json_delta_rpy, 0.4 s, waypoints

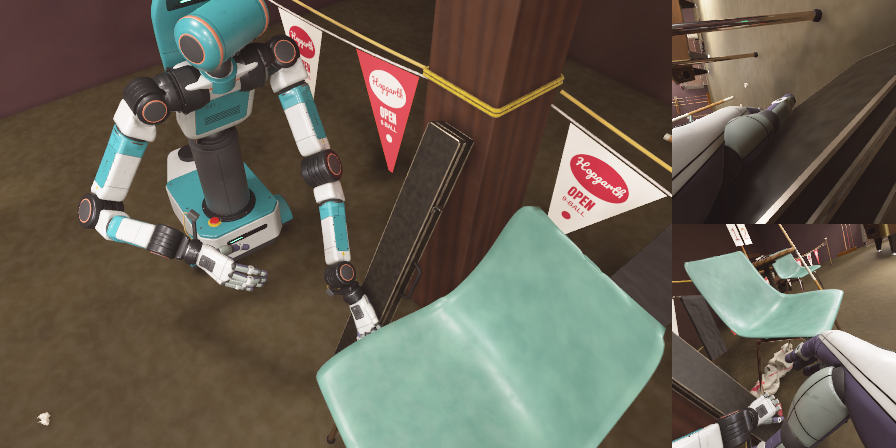R 578 -148 548, 6 87 -48, 100 -5 3, 93, tips 15 -10 122, 21 103 119, 4 105 123, -13 105 119, -28 101 98. L 751 138 204, 30 65 -70, -80 57 19, 0, tips 65 -96 80, 23 -88 109, 5 -93 116, -14 -87 111, -33 -77 96. Camera 1443 -440 1583, -59 37 -72, 56 83 -3

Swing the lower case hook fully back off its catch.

{"right": {"position": {"x": 0.0, "y": -1.0, "z": -0.1}}, "left": {"position": {"x": -0.4, "y": -0.6, "z": 4.1}, "rotation": {"roll": 0.2, "pitch": 0.3, "yaw": 2.9}, "thumb": {"thumb_x": -0.6, "thumb_y": -0.6, "thumb_z": -0.2}, "index": {"index_x": 0.0, "index_y": 2.8, "index_z": 0.0}, "ring": {"ring_x": 0.1, "ring_y": -0.6, "ring_z": 0.1}}}
